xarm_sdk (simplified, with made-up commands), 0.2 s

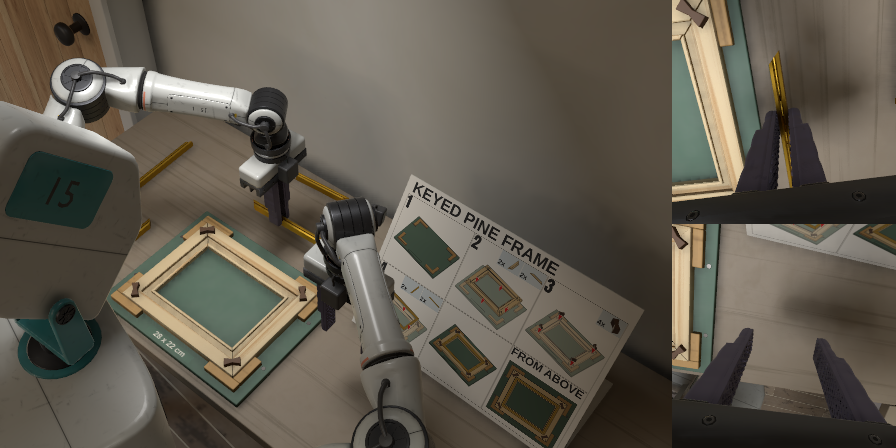R 450 -80 1019, 0 0 -100, 32 -95 0, 64. L 526 258 935, 1 0 -100, 95 32 1, 11. Base. Camera 52 -653 2071, 36 55 -75, 83 -56 -1
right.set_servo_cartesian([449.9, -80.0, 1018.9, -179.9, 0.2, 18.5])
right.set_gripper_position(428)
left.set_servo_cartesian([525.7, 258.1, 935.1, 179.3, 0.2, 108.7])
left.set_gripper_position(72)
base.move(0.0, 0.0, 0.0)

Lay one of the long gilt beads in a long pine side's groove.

right.set_servo_cartesian([449.8, -79.9, 1019.2, -179.9, 0.1, 18.5])
left.set_servo_cartesian([466.5, 259.6, 934.1, 180.0, 0.1, 107.8])
left.set_gripper_position(0)
base.move(-0.1, 0.1, 0.0)
